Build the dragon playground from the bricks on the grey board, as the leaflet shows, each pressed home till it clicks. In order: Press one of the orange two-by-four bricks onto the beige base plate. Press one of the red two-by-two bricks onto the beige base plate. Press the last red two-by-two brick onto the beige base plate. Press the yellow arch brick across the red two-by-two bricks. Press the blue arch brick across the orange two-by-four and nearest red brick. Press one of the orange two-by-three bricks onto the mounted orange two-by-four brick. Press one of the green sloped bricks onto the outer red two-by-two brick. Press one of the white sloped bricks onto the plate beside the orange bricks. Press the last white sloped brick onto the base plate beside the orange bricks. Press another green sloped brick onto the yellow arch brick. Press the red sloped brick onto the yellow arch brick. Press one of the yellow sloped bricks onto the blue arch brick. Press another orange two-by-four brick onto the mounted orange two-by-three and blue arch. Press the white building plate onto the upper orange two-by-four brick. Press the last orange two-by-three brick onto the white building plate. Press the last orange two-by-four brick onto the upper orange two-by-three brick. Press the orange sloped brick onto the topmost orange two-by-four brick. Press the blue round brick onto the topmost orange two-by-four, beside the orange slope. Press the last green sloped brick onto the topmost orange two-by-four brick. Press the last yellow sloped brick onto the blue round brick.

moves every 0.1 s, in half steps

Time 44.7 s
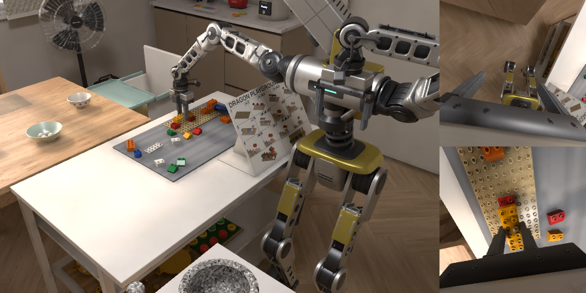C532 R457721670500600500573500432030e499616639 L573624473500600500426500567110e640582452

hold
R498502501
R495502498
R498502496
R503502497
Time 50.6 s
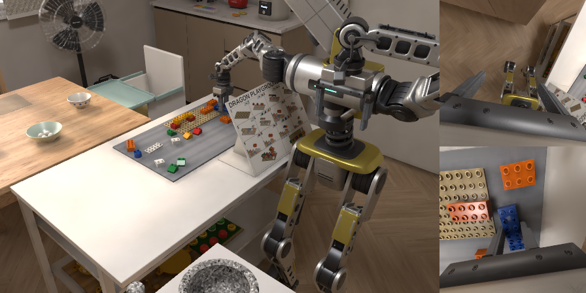C532 R503728704500600500556500583031e538632657 L573624473500600500426500567110e640582452

R502500499500500500467
R500500500
R498484501
R497456499
R489434494500488500500
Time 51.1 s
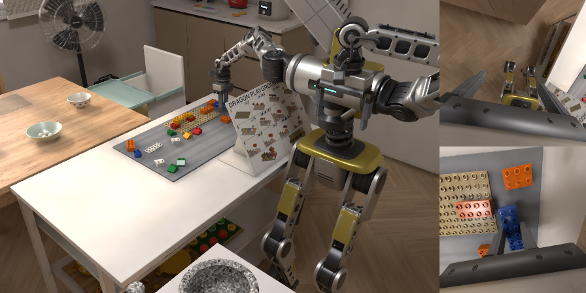C532 R503722704500600500555500584030e539628657 L572624473500600500426500567110e640582452

R470426483500470500500
R454440475500450500500
R448466471500432500500
R446490472500422500500
R448504473500418500500
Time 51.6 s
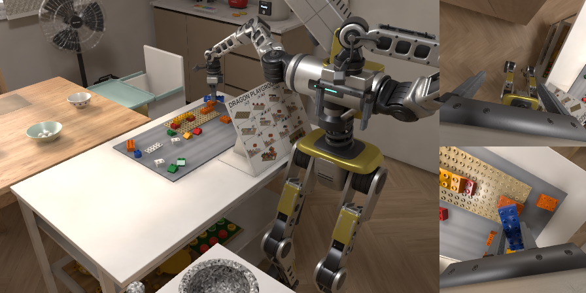C532 R490712697500600501501499600030e536618656 L573624473500600500426500567110e640582452

R448510473500418500500
R448514473498418501500
R448516473500422500500e478530499
R446518472500428500500
R453522473500442500500
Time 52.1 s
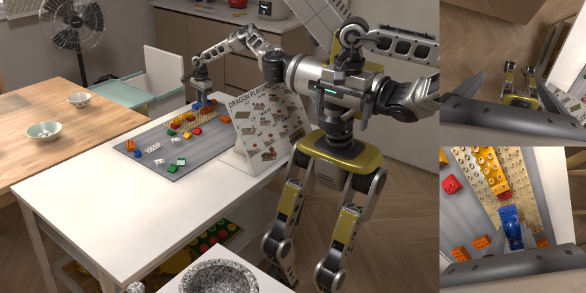C532 R476716689500600500435500576030e530624655 L573624473500600500426500567110e640582452

R466526482500466500500
R481522491500484500500
R491510495
hold
hold
hold
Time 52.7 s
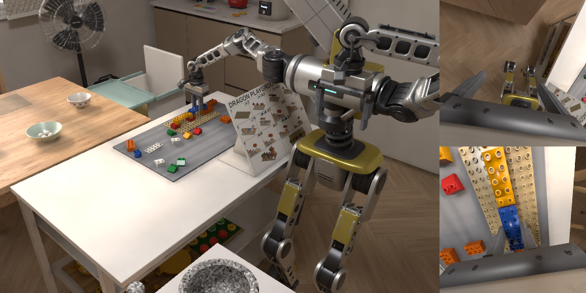C532 R473719687500600500426500568030e525628654 L573624473500600500426500567110e640582452

R500506500
R499510498
R497508497
R497504499
hold
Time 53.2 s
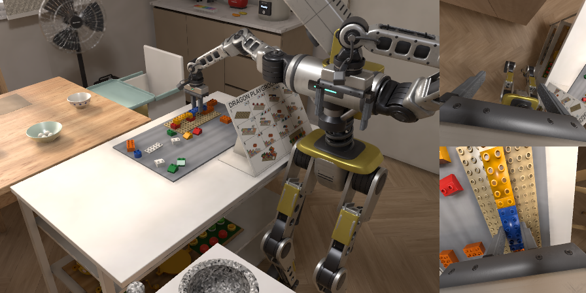C532 R472721687500600500427500568030e525629654 L573624473500600500426500567110e640582452

R503500497
R502502499
R501504502
R499510503
R498518501
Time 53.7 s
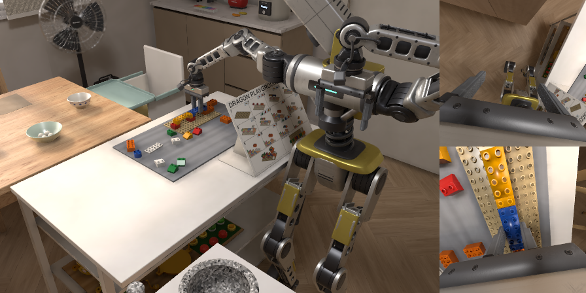C532 R473721687500600500427500568030e525629654 L573624473500600500426500567110e640582452

R498524501
R500522500
R501510502
R500500500
R500498500
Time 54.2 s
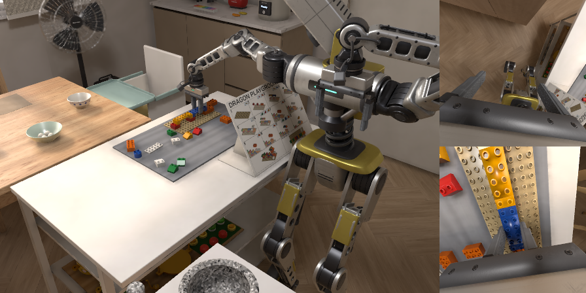C532 R472722687500600500427500568030e525629654 L572624473500600500426500567110e640582452

hold
hold
R498498501
hold
hold
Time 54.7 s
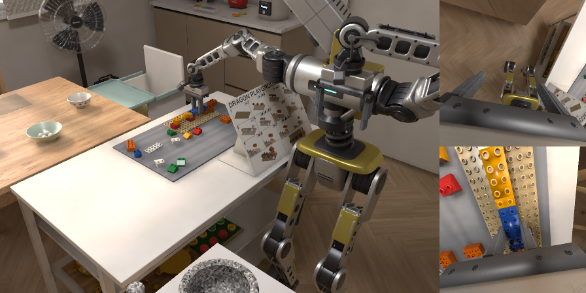C532 R472722687500600500427500568030e524629654 L572624473500600500426500567110e640582452

R500498500500500500514
hold
hold
hold
R502496499
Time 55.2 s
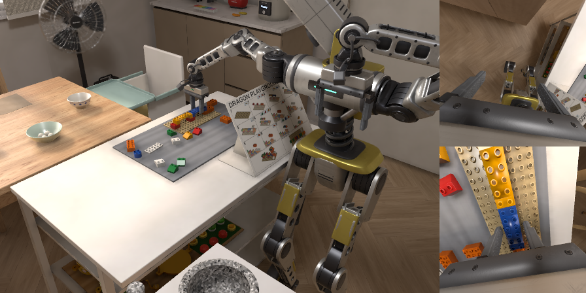C532 R472721687500600500427500568044e524629654 L572624473500600500426500567110e640582452

R504474498
R512452497500504500500
R535454489500526500500
R555470482500550500500
R562490481500566500500
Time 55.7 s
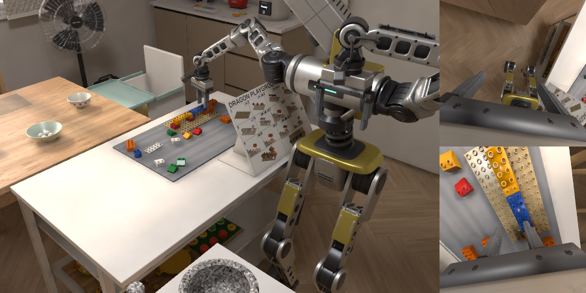C532 R481712684500600500446500584044e532618655 L573624473500600500426500567110e640582452

R555506482500574500500
R550516484500578500500e523476498
R548518485498580501500e517482499
R548518485498578501500e512480497
R545520484500578500500e505480496
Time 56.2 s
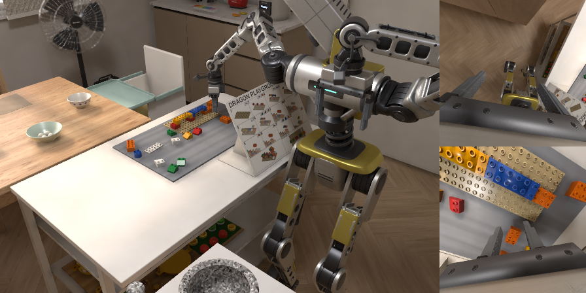C532 R494716680500600500515500599044e538611655 L573624473500600500426500567110e640582452

R547522483500576500500e502480495
R548522485499570498500e502484495
R544518487499554498500
R535514489500538500500
R519508494500520500500
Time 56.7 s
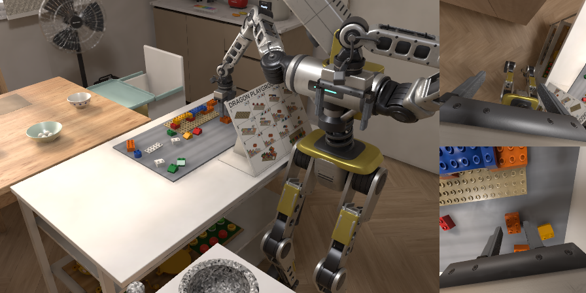C532 R505721677500600500562500578044e539607653 L573624473500600500426500567110e640582452

hold
hold
R500500500
R500502500500500500500
R500512500500504500500
R497520499500510500500
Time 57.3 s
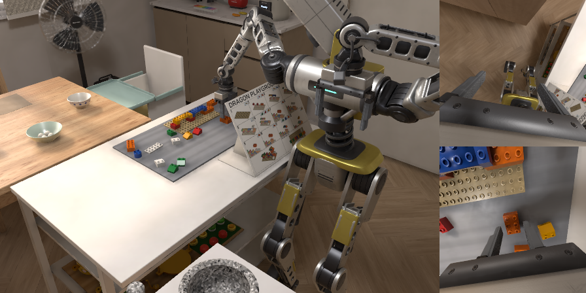C532 R506723676500600500564500576044e538607654 L573624473500600500426500567110e640582452

R496526500
R498526501
R500520500
R500512500
R500506500
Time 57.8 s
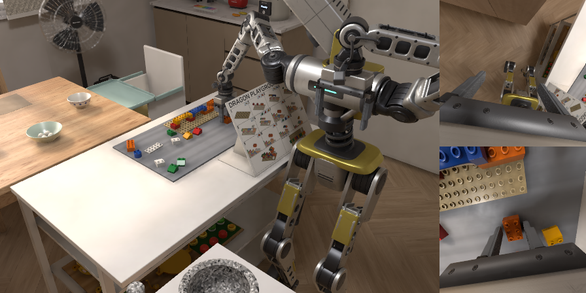C532 R505728676500600500566500575044e536612654 L573624473500600500426500567110e640582452

hold
hold
hold
R500500500500500500460
R500500500500500500460
R500500500500500500464
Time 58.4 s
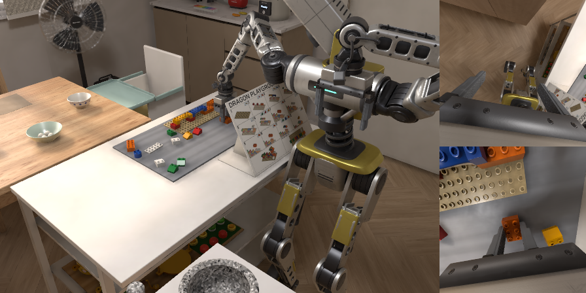C532 R505728676500600500566500575030e536612654 L573624473500600500426500567110e640582452

hold
R494488507500490500500
R485466520500474500500
R476454530500452500500
R472458535500432500500
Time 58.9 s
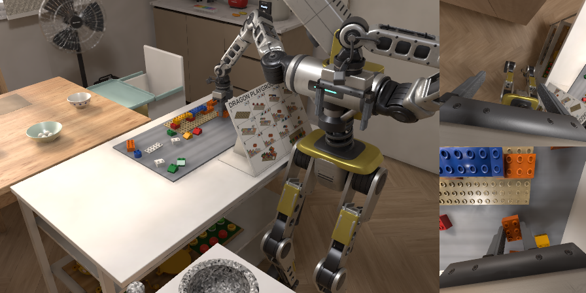C532 R502721681500600500544500590030e538610655 L573624473500600500426500567110e640582452

R470464535500420500500
R470468535500416500500
R472472536500416500500
R472474535500416500500
R468474536500416500500
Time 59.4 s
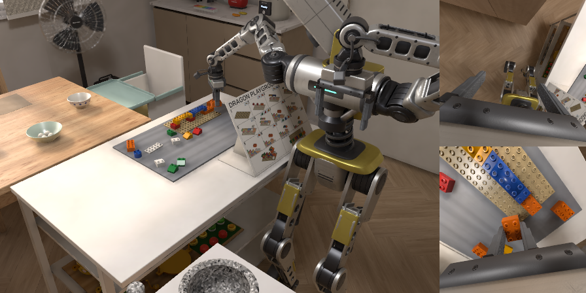C532 R494713691500600500468500595030e541615656 L573624473500600500426500567110e640582452

R464476542500416500500
R465494544500426500500
R466522541500448500500
R474540531500470500500
R487544515
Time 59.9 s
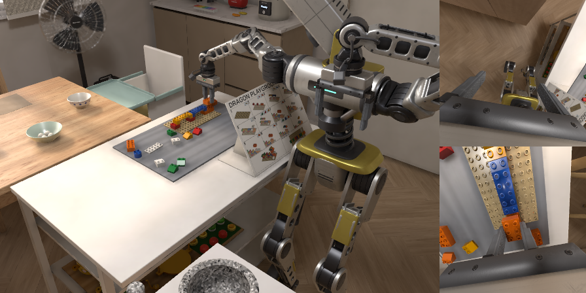C532 R485717700500600499427501568030e533629656 L572624473500600500426500567110e640582452

R497532503
R500514500
hold
R500500500
hold
R500504500500498500500
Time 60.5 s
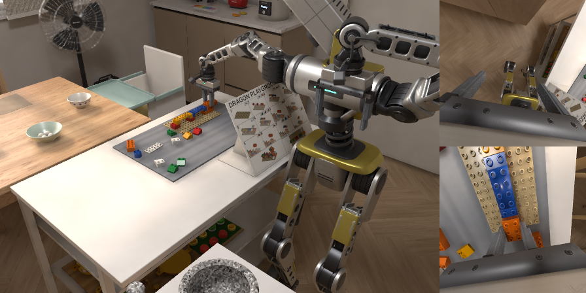C532 R485720701500600500427500568030e531632656 L573624473500600500426500567110e640582452

R497510499
R497510497
hold
hold
R499502503
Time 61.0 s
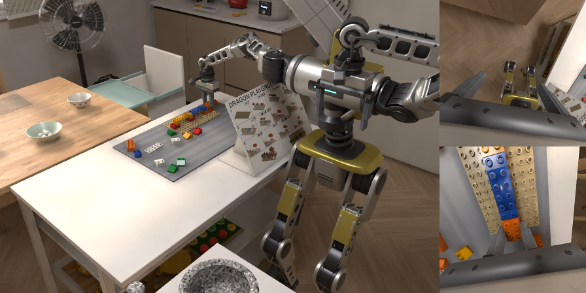C532 R485721700500600500426500568030e531633656 L573624473500600500426500567110e640582452

hold
R500502500
R501508497
R499520498
R499528498
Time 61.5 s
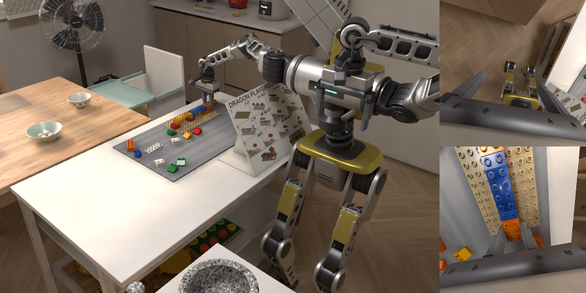C532 R485722701500600500426500568031e530634655 L573624473500600501426500567110e640582452

R500530500
R499522498
R499508498
R499500498
hold
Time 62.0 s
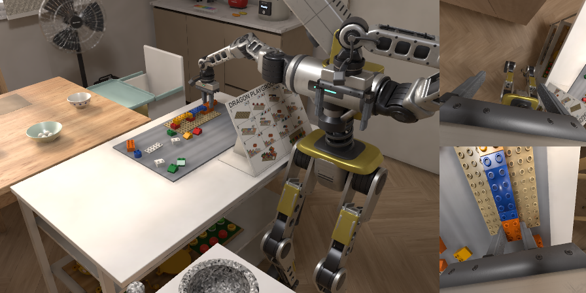C532 R485722701500600500426500568030e530634655 L572624473500600500426500567110e640582452

hold
hold
R500498500
R500498500500500500514
hold
hold
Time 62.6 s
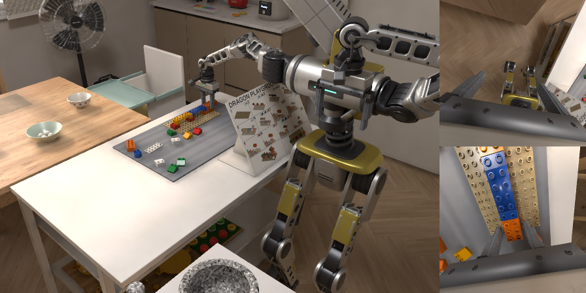C532 R485722700500600500426500568044e530634655 L573624473500600500426500567110e640582452

hold
R498488496
R494464492
R482450473e510456502
R461452447e506454499
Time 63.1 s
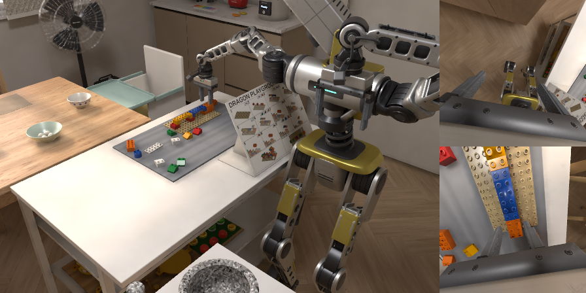C532 R482714696500600500427500568044e532628656 L573624473500600500426500567110e640582452

R441468426500502500500e489458494
R431484414500504500500
R429494409498504501500
R431498408498504501500
R431500408500506500500
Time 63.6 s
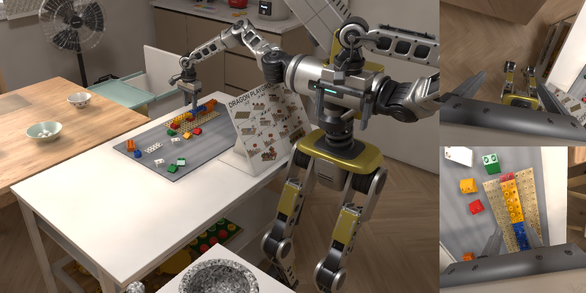C532 R464710673500600500429500570044e524619653 L573624473500600500426500567110e640582452

R428502407
R430506411500504500500e446506478
R433514414498504501500e446520478
R444524428
R459534448500502500500
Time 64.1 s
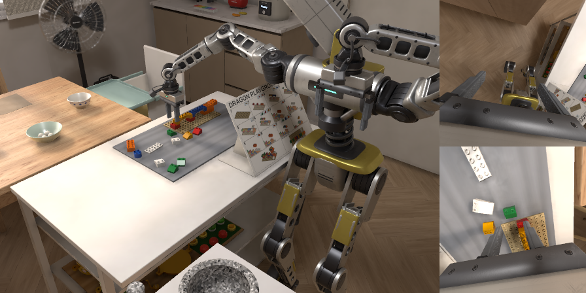C532 R446714650500600500431500573044e509621647 L572624473500600500426500567110e640582452

R475540469
R490540487
R497528497
R500512500
hold
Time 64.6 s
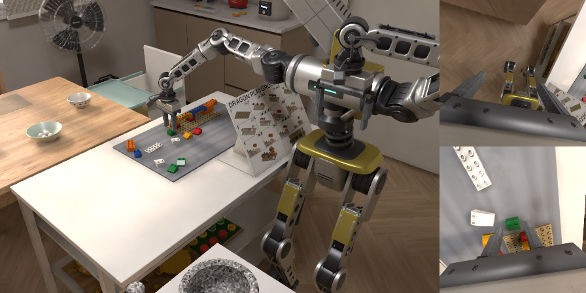C532 R444722647500600500432500573044e503625643 L572624473500600500426500567110e640582452

hold
hold
R500510500
R503520501
R502528499
R500526500
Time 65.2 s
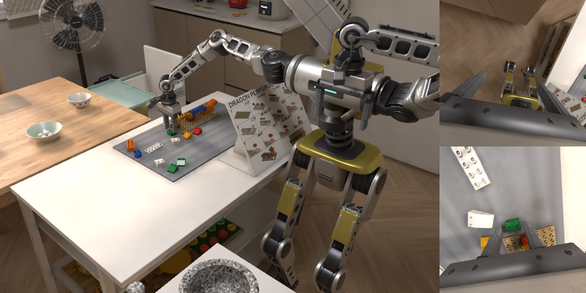C532 R445725648500600500432500573044e501626642 L573624473500600500426500567110e640582452

R500520500
R501512502
hold
hold
R499500498
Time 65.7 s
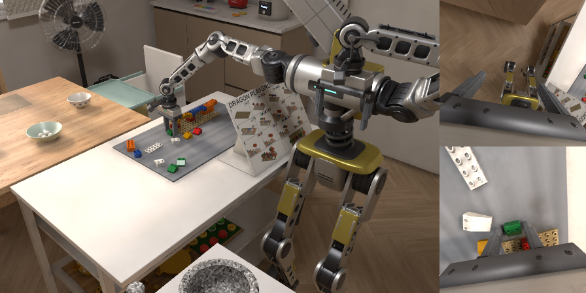C532 R445728648500600500432500573044e500627641 L573624473500600500426500567110e640582452

hold
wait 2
R500500500500500500460
R500500500500500500460
R500500500500500500467
hold
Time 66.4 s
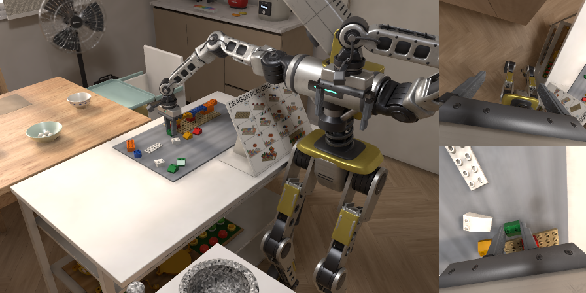C532 R445728648500600500432500573030e499627641 L573624473500600500426500567110e640582452

R500486500
R501458502
R501446506500514500500
R501456506500538500500
R502472504500558500500e516492511
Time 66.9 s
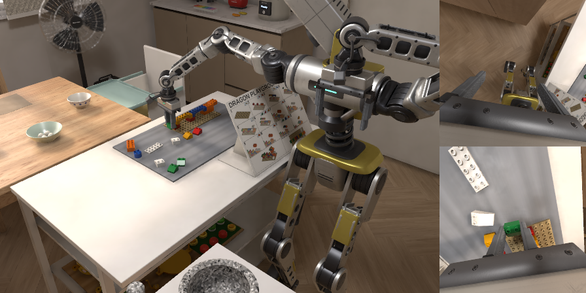C532 R445719648500600500442500581030e504623644 L573624473500600500426500567110e640582452

R500482504500572500500
R500488504500578500500
R501490506500580500500
R501492506500580500500
R501494508500580500500
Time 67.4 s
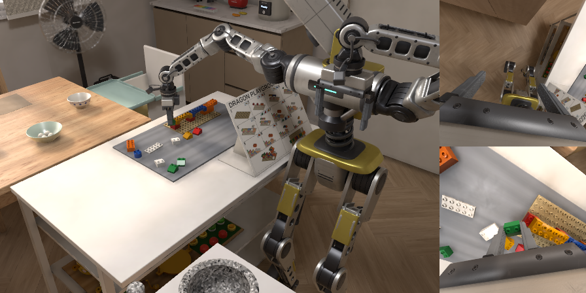C532 R445715650500600500509500600030e505621644 L573624473500600500426500567110e640582452

R501496508500582500500
R500496509500582500500e502496499
R500498511500580500500e500500500
R502500510500580500500e497498499
R502500510500580500500e497498499
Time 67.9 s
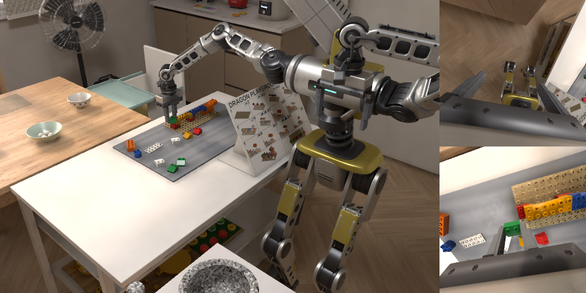C532 R445715652500600500575500566030e505620644 L573624473500600500426500567110e640582452

R500502509500580500500
R500502511500582500500
R501504508500582500500
R501504508500580500500
R500504511500580500500
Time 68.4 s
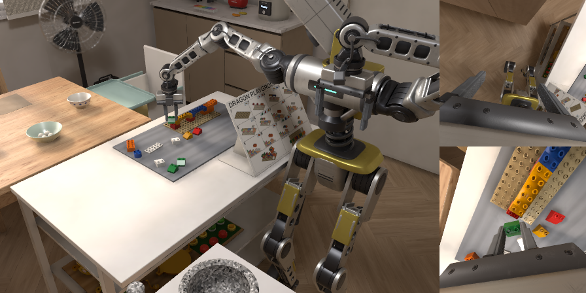C532 R445715655500600500600500496030e503619642 L573624473500600500426500567110e640582452

R501506513500580500500
R503508512500580500500
R502512510502570499500e494506496
R500518509502550499500
R501518506500528500500
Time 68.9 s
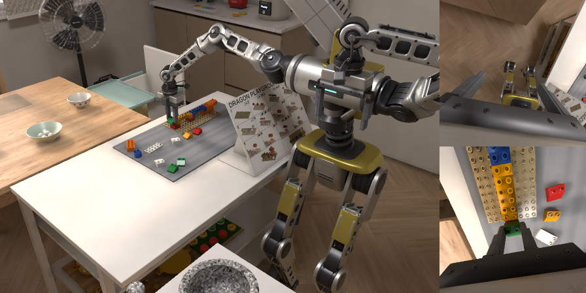C532 R446718658500600500577500436030e501620641 L573624473500600500426500567110e640582452

hold
R501502502500502500500
hold
hold
R501506502
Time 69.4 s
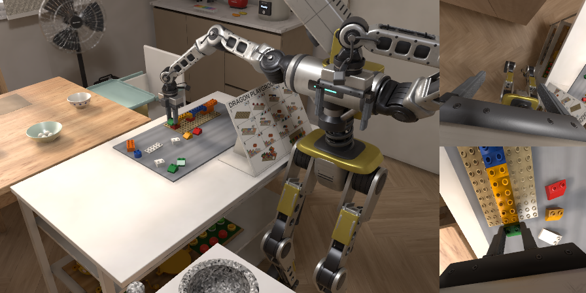C532 R446720658500600500574500432030e500620641 L572624473500600500426500567110e640582452

R502510504
R503508501
hold
R500500500
R497500503
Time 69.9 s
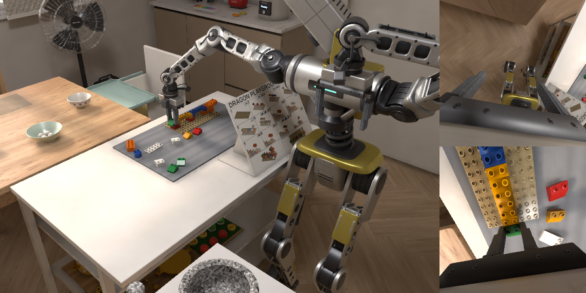C532 R446721659500600500574500432030e500621640 L573624473500600500426500567110e640582452

R499502503
R502504499
R501510497
R502516499
R502518499
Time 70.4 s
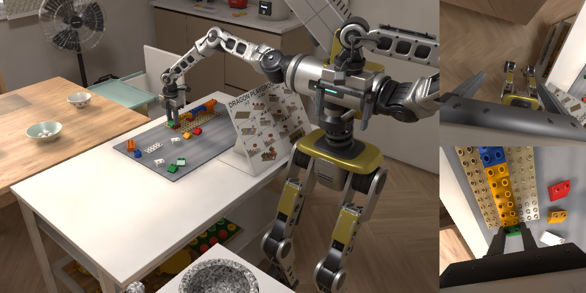C532 R446722659499600500574501432030e499622640 L573624473500600500426500567110e640582452

hold
R501508497
R501500497
hold
hold
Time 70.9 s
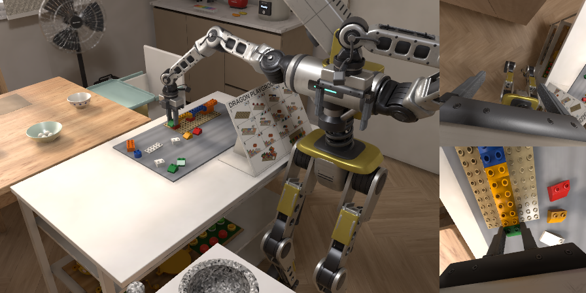C532 R446722659500600500574500433030e499622640 L572624473500600500426500567110e640582452

R500498500
hold
R500500500500502500514
R500500500
hold
hold
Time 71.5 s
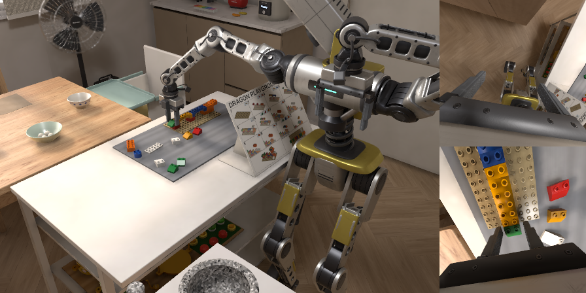C532 R446722659500600500573500432044e499622640 L573624473500600500426500567110e640582452

R500496500
R502476495
R503456488500496500500
R507458466503472501500
R511472445507448501500
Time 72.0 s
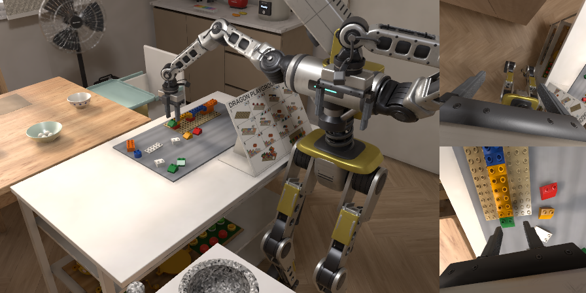C532 R447714653499600502582502443044e503616642 L573624473500600500426500567110e640582452

R511490436509434500500e516478506
R511502441510430498500
R507510442510428498500
R509514446510430498500
R511518445509436496500
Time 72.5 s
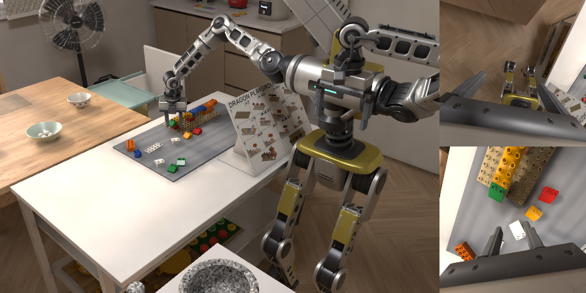C532 R450715638497599511600503505044e504612642 L572624473500600500426500567110e640582452

R510520448508446494500
R506524460505466496500
R505524476502484499500
R503516488500494500500
hold
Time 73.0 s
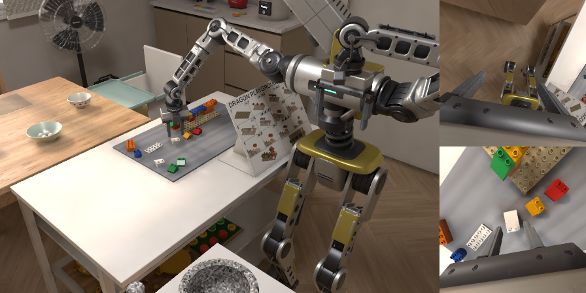C532 R451721630496599513596500528044e500614640 L572624473500600500426500567110e640582452

hold
hold
R498510501
R496522502
R498530501
R500530500
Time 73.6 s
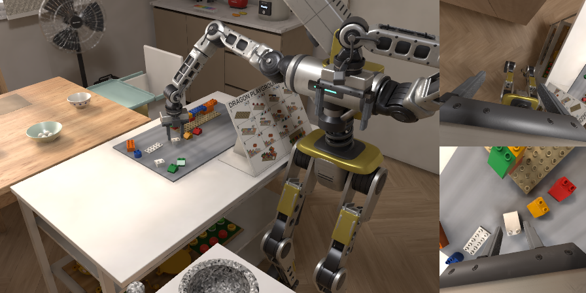C532 R451725630496599513596500528044e499616639 L572624473500600500426500567110e640582452

R500524500
R500514500
R500506500
hold
hold
hold
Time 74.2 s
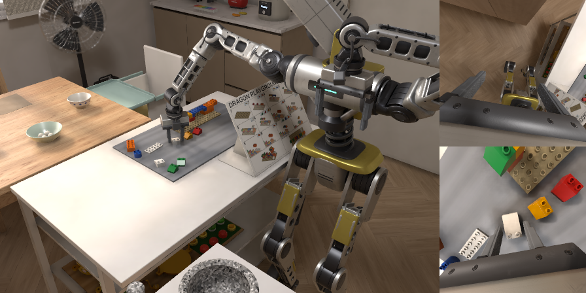C532 R451728630496599513596500527044e497618638 L573624473500600500426500567110e640582452

R500500500500500500460
R500500500500500500460
R500500500500500500467
hold
R501486506
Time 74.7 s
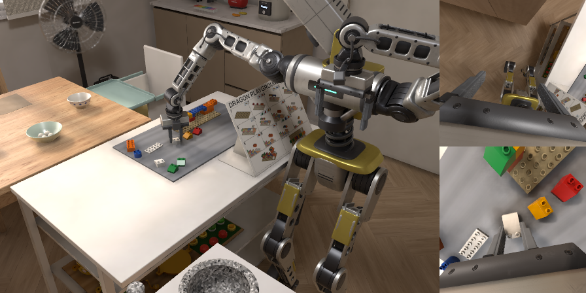C532 R451728630496599513596500528030e497618638 L572624473500600500426500567110e640582452

R505462517500498500500
R513446540500494500500e538462522
R526446567500488500500e549458526
R532450591500484500500e555458526
R535454603500480500500e560466526
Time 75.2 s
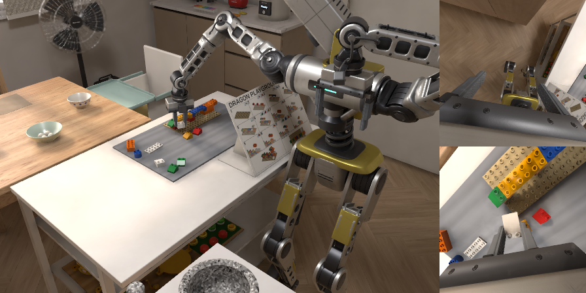C532 R457714647495599513593500537030e507609643 L572624473500600500426500567110e640582452

R536458606499476498500e562478527
R536460606499474498500e565490528
R537460608500472500500
R537460608500472500500
R537462608502472499500
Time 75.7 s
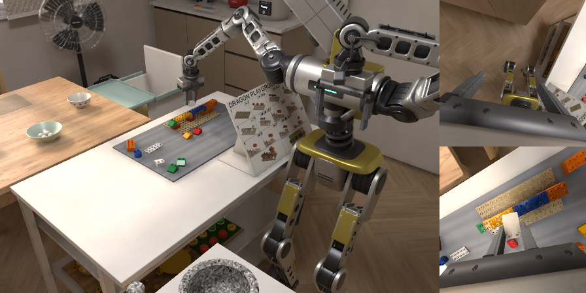C532 R466703676492599510581500558030e525606650 L573624473500600500426500567110e640582452

R537464608502474499500
R537478608502476499500e539540520
R537502608500478500500
R531538589500482500500
R520574559503488501500
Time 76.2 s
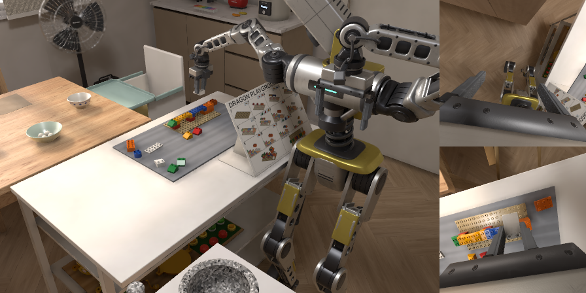C532 R476705703490599508569501572030e532619655 L573624473500600500426500567110e640582452

R507588532503494501500
R501580513
R499562503
R498546501
R500530500e495532498
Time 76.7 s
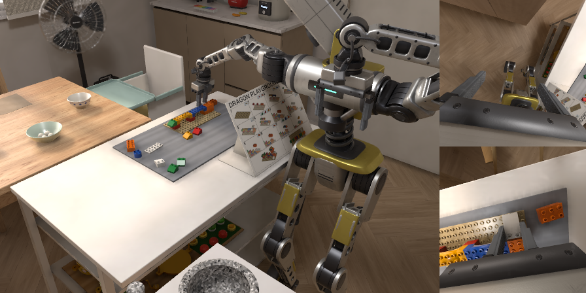C532 R476723705490599509568500574030e527635655 L573624473500600500426500567110e640582452

hold
R500502500
hold
R500500500
R502504499
R503508497
